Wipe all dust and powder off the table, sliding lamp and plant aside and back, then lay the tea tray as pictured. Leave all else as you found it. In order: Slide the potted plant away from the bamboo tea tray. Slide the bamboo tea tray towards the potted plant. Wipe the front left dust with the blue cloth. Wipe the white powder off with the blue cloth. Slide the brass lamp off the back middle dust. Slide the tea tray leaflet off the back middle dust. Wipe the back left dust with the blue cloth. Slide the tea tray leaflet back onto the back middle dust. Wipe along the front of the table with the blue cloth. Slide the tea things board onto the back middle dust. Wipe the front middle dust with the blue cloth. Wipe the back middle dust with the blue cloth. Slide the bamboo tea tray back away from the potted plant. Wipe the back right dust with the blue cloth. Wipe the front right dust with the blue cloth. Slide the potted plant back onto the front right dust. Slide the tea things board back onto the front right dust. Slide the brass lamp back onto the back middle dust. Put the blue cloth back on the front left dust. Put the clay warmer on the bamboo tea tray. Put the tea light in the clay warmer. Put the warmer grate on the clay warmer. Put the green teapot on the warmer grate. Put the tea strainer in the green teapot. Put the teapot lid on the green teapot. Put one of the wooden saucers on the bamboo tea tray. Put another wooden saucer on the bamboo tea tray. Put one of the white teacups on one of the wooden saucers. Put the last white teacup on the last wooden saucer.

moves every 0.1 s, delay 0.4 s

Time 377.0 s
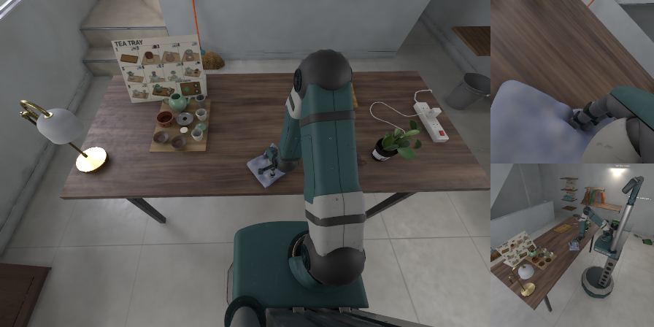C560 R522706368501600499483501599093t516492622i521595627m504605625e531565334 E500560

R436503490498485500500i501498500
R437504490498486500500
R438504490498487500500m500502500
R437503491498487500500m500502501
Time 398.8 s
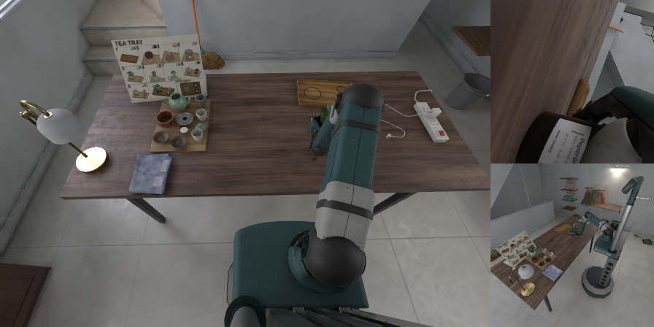C560 R597701418574546548446500584096t516488623i521606624m504606625e567589343 E500560

R488492492500498500500
R481487487500497500500
R477485485500497500500
R473483482500496500500
R467480478500495501500
R464481478499496504500
R465486482497498510500
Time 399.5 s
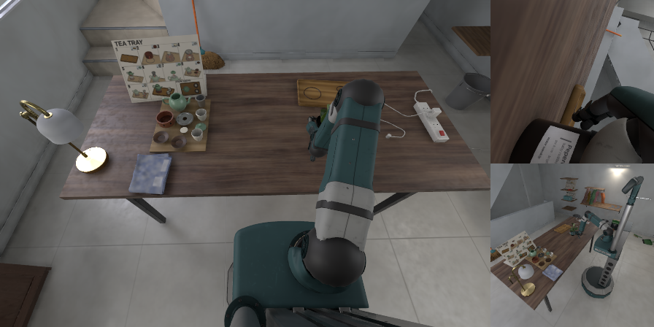C560 R591697414573547550444500583096t516488623i521606624m504606625e563583342 E500560

R468492486496501515500
R471496490495503518500
R471498491494504518500
R472498492493505518500
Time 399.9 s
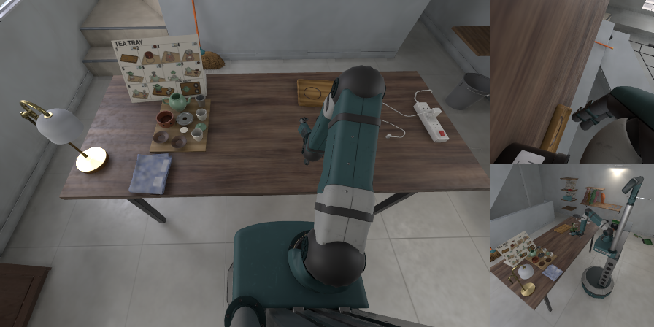C560 R577690406568550554439498579096t516488623i521606624m504606625e556573338 E500560

R471498492493505518500
R471498492493505517500
R471498492493506516500
R471498492492506516500
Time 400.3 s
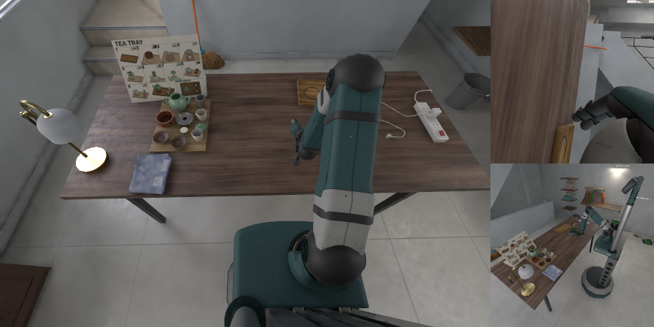C560 R564689401555569546444489582096t516488623i521606624m504606625e550565335 E500560

R471499492492507516500
R470499491491508516500
R469499492491508516500
R469499491491508515500
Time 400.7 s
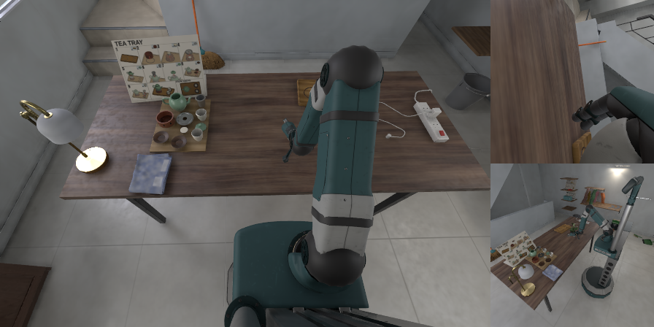C560 R553689397541584536453486587096t516488623i521606624m504606625e547562332 E500560

R469499492491509514500
R469499491490509513500
R470500492490509512500
R474500493491508510500
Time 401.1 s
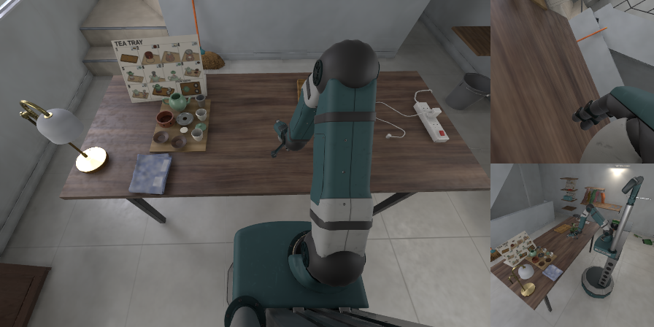C560 R538689393521596520468488594096t516488623i521606624m504606625e540557328 E500560

R481500495494506507500
hold
hold
R499500500
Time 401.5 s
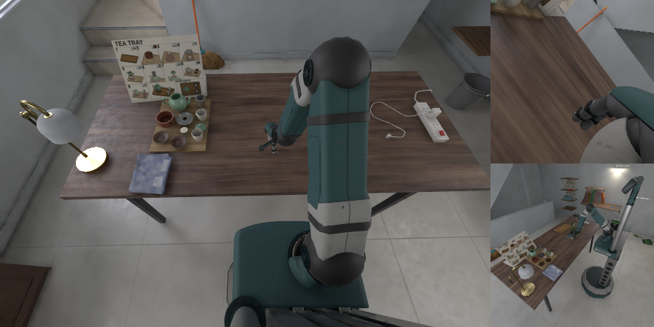C560 R527689389506600506481496598096t516488623i521606624m504606625e536555327 E500560

hold
hold
hold
B500500501
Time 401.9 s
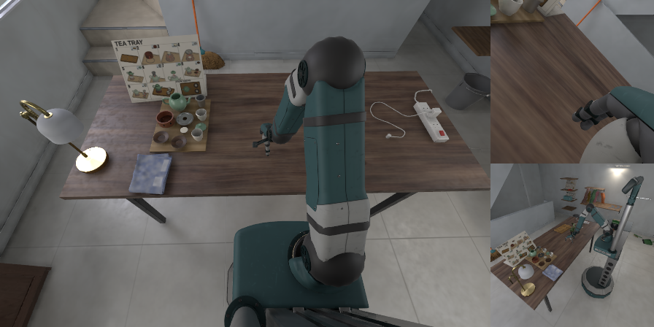C560 R522689387500600500486500599096t516488623i521606624m504606625e534555326 E500560

B500500505
B500500512
B500500519
B500500526
B500500532
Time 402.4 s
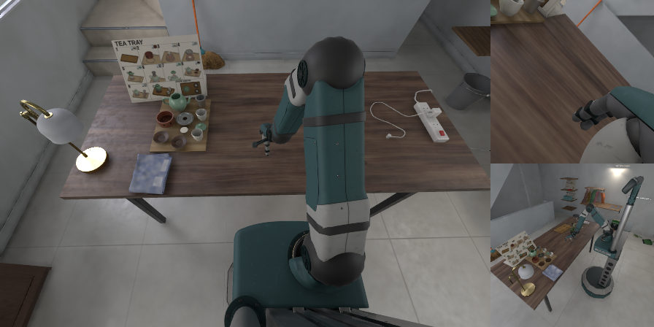C560 R522689387500600500486500599096t516488623i521606624m504606625e534555326 E500560

B500500538
R499500500 B500500544
B500500550
B500500556
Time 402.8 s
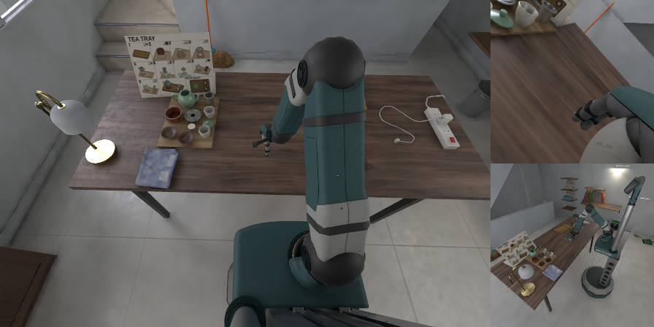C560 R522689387500600500486500599096t516488623i521606624m504606625e534555326 E500560

B500500561
B500500565
R499499499 B500500569
R499499499500500500500 B500500573
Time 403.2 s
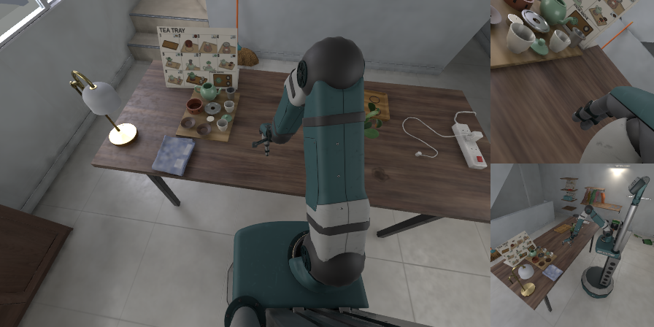C560 R521689387500600500486500599096t516488623i521606624m504606625e534555326 E500560

B500500577
B500500580
B500500582
B500500584
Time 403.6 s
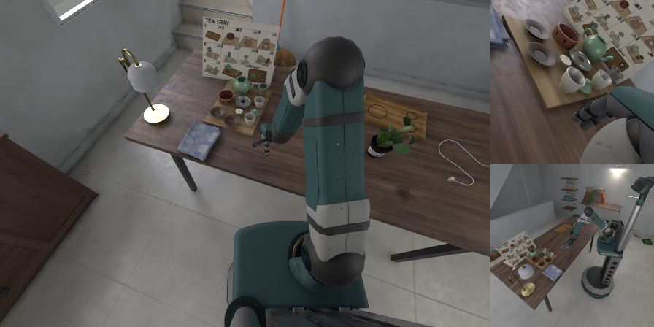C560 R521689387500600500486500599096t516488623i521606624m504606625e534555326 E500560

B500500586
B500500587
B500500588
B500500587
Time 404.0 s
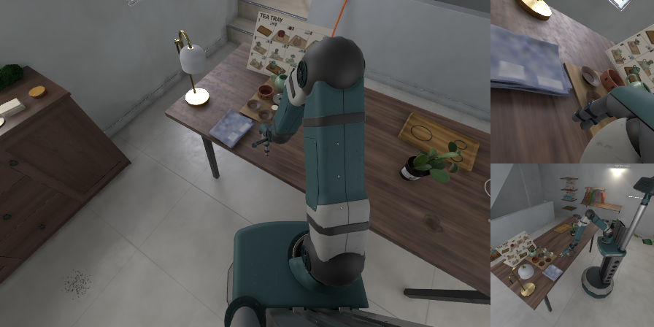C560 R521689387500600500486500599096t516488623i521606624m504606625e534555326 E500560

B500500587
B500500586
B500500584
B500500581
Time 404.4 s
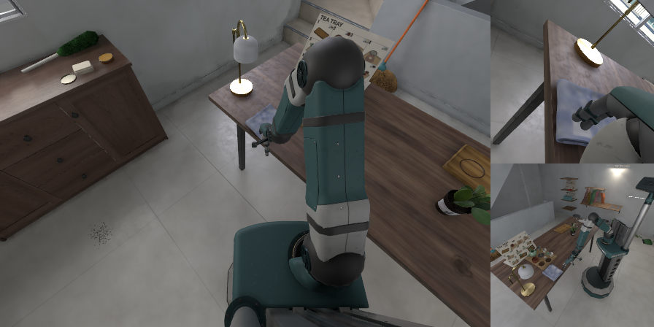C560 R521689387500600500486500599096t516488623i521606624m504606625e536555326 E500560

B500500579
B500500577
B500500573
B500500569
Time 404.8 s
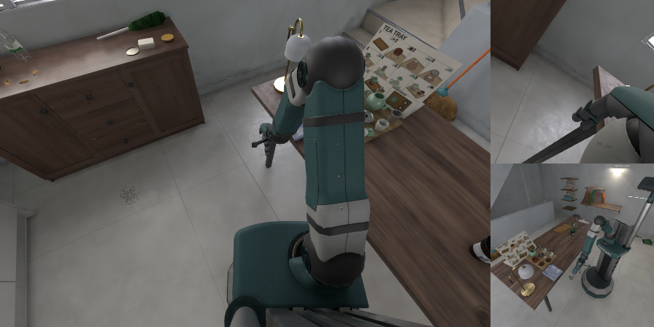C560 R521689387500600500486500599096t516488623i521606624m504606625e534555326 E500560

B500500564
R500500500 B500500559
B500500554
B500500548
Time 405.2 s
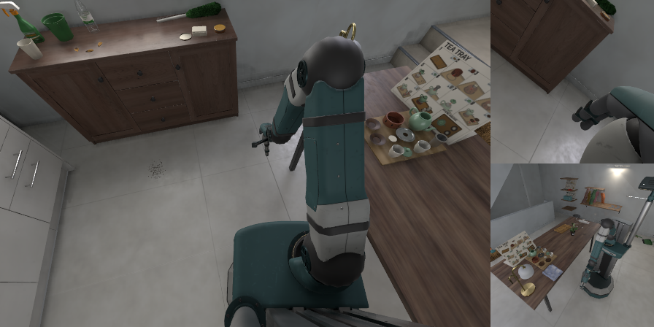C560 R521689387500600500486500599096t516488623i521606624m504606625e536555326 E500560

R500500500 B500500542
B500500536
R501500500 B500500530
B500500524
